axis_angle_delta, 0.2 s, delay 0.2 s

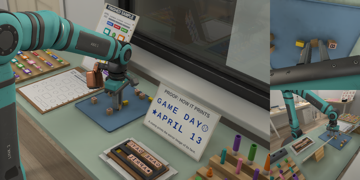R 618 0 768, 0 0 -100, -100 -5 0, 20. Camera -314 -647 1536, 72 44 -53, 53 -85 2

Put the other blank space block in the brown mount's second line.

position: 0.1 0.0 0.9; gripper: 0.0
